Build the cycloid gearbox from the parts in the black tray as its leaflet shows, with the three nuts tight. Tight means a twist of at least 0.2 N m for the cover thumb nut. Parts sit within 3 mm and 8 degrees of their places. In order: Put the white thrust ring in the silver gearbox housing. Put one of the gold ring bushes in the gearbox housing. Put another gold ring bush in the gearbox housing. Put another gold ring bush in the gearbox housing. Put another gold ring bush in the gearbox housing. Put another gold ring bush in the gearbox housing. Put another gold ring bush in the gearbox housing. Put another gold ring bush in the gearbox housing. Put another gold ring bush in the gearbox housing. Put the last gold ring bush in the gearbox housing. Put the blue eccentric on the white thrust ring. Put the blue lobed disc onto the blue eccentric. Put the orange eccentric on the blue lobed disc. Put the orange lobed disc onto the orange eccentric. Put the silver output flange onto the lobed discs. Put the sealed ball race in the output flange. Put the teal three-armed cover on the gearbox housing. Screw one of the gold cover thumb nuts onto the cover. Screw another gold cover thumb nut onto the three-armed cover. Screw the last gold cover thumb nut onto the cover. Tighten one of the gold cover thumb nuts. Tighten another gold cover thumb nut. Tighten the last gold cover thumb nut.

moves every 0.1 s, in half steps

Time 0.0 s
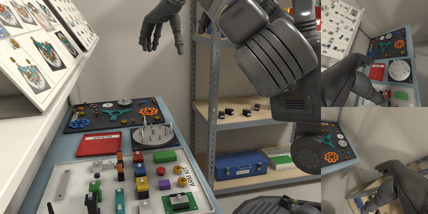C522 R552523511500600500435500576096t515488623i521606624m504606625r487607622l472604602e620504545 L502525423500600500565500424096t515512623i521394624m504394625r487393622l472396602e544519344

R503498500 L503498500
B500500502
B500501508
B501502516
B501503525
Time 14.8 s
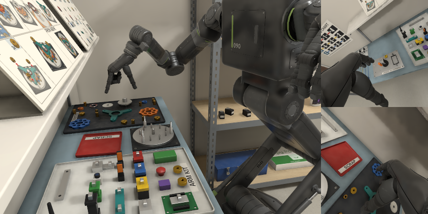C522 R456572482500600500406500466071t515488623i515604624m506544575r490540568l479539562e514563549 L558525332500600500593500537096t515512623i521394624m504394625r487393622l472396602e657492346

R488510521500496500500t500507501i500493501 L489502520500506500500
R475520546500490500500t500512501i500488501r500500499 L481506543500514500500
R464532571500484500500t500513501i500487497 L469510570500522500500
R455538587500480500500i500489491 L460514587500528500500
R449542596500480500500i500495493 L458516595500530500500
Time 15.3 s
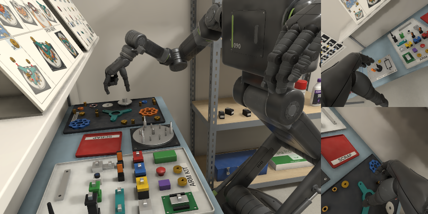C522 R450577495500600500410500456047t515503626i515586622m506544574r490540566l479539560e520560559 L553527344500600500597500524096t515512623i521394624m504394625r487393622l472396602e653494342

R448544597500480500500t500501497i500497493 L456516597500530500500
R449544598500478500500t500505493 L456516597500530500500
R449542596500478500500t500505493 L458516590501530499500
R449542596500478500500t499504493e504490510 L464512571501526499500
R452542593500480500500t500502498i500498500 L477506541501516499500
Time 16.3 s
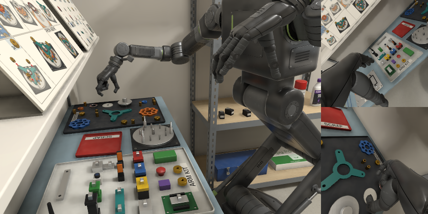C522 R433592527499600500424499435038t515511615i515583615m506544574r490540566l479539560e524554566 L542531369501600500600499496096t515512623i521394624m504394625r487393622l472396602e628508326

hold
R499500501
R496500504
R494500509500498497500
R494502509
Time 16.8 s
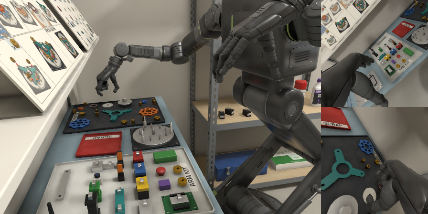C522 R433592528500600500424500435038t515511614i515583615m506544574r490540566l479539560e523553566 L542531369501600500600499496096t515512623i521394624m504394625r487393622l472396602e628508326

R493502510500496500500
R493502510
R493500510500498500500
R494500509500498500500
R494500509500498500500
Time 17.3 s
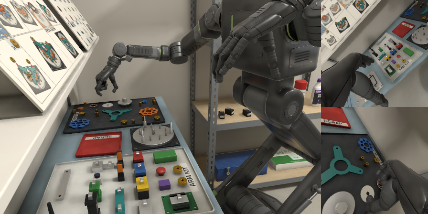C522 R431593531500600500426500433038t515511614i515583615m506544574r490540566l479539560e522553565 L542531369501600500600499496096t515512623i521394624m504394625r487393622l472396602e628508326

R493502510500498500500
R493502510501498499500
R494502509
R494502509500498500500
R493502510500496500500
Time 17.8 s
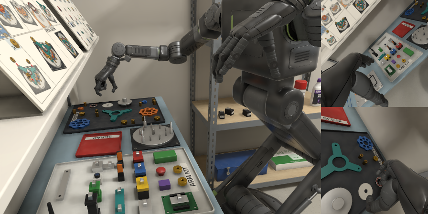C522 R430594533501600500427501432038t515511614i515583615m506544574r490540566l479539560e521553565 L542531369501600500600499496096t515512623i521394624m504394625r487393622l472396602e628508326

R493502510
R493502510500498500500
R496506507
R497508503
R500510500
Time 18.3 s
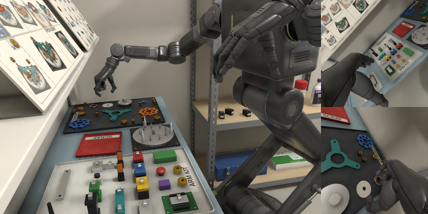C522 R429595536501600500428500431038t515511614i515583615m506544574r490540566l479539560e519553564 L542531369501600500600499496096t515512623i521394624m504394625r487393622l472396602e628508326

R501510499
R501512499
R499512499
R499512499
R500510500
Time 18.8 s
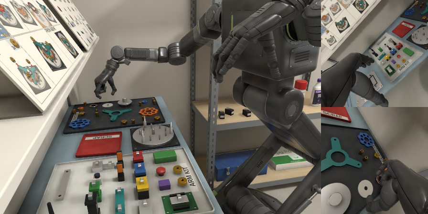C522 R429598535501600500428500431038t515511614i515583615m506544574r490540566l479539560e520554563 L542531369501600500600499496096t515512623i521394624m504394625r487393622l472396602e628508326

R500510500
R500510500
R501512499
R501512499
R500512500
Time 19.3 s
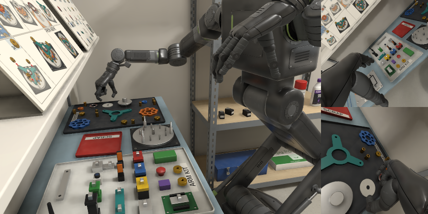C522 R429601535501600500428500431038t515511614i515583615m506544574r490540566l479539560e520555563 L542531369501600500600499496096t515512623i521394624m504394625r487393622l472396602e628508326

R499510499
R499510499
R499510499
R500510500
R500510500
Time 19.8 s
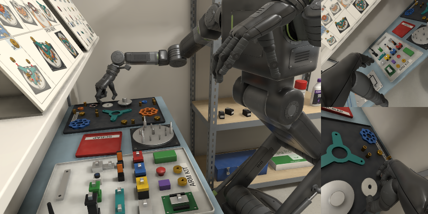C522 R429604535501600500428500431038t515511614i515583615m506544574r490540566l479539560e520556562 L542531369501600500600499496096t515512623i521394624m504394625r487393622l472396602e628508326

R500512500
R500512500
R500510500
R501510499
R500510497
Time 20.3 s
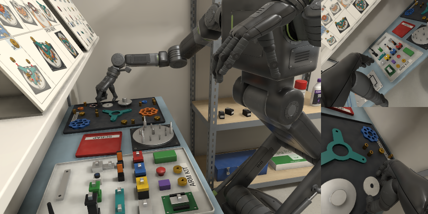C522 R429608536501600500428500431038t515511614i515583615m506544574r490540566l479539560e520557561 L542531369501600500600499496096t515512623i521394624m504394625r487393622l472396602e628508326

R499512499
R499512499
R500512500
R500510500
R501498499
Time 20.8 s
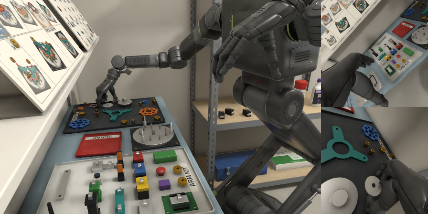C522 R429610536501600500428500431038t515511614i515583615m506544574r490540566l479539560e520558560 L542531369501600500600499496096t515512623i521394624m504394625r487393622l472396602e628508326

hold
hold
hold
hold
hold
R500502500t500505493i501495493
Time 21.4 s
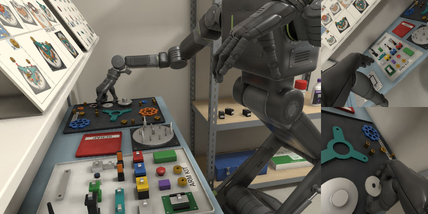C522 R429610535501600500428500431037t515511614i515583614m506544574r490540566l479539560e520558560 L542531369501600500600499496096t515512623i521394624m504394625r487393622l472396602e628508326

R500506500
R500508500t501503496i501498497
R500508500t500503499i500498499m500500499r500500499
Rt500501499i500499499m500499500r500501500
R499504499
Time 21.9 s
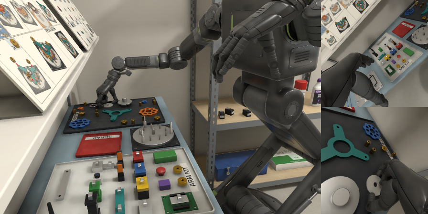C522 R429611536501600500428500431030t516516607i516578608m506543574r490540566l479539560e520559560 L542531369501600500600499496096t515512623i521394624m504394625r487393622l472396602e628508326

Rt500501500i500499500
Rt500504500i500497500m500500497r500500498l500501498
Rt500503500r500500497l501500497
Rt500502500i500498500m500500497r500500497l501500497
Rm500500497r500500497l500500498
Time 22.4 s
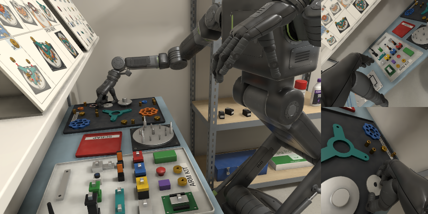C522 R429612535501600500428500431029t516516607i516578608m506543571r490540563l479539557e520559559 L542531369501600500600499496096t515512623i521394624m504394625r487393622l472396602e628508326

Rt500503500i500496500m500500497r500500497l500501498
Rm500500497l500501498
R500500500m500500497r500501498l500501498
R500498500m500501498
R500486500m500501498r500501498l500501499
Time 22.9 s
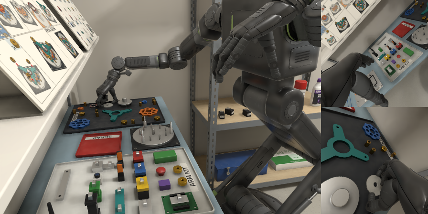C522 R429611535501600500428500431029t515516608i516578609m506544567r490541560l478540554e520559559 L542531369501600500600499496096t515512623i521394624m504394625r487393622l472396602e628508326

R500466500t501504500i501496499m500501498l500501499
R508444489500496500500
R522428469500492500500m500501498r500501498l500501498
R539432446500486500500
R554450424500482500500
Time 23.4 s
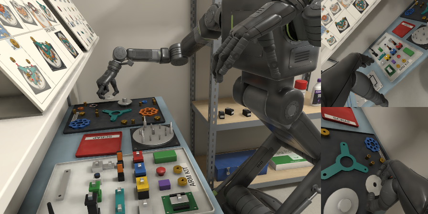C522 R434597528500600500433500426030t516516608i516578609m506545564r490542557l478542551e522555564 L542531369501600500600499496096t515512623i521394624m504394625r487393622l472396602e628508326

R562472413500478500500
R566484408500476500500
R566488406499474499500
R568490404499476499500
R566490406499476499500
